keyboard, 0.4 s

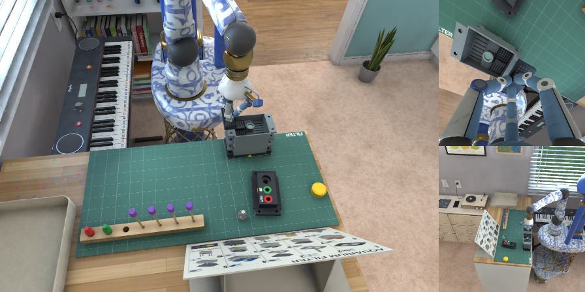R 52 674 616, -2 100 -1, -99 -2 -14, 6, tips 0 -9 145, 12 6 145, -10 5 145. Base. Camera 873, 2 81 59, 100 -2 0

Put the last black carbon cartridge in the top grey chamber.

> d85 f8 w18 e1 x6 index -1 0 -1 middle 1 1 0
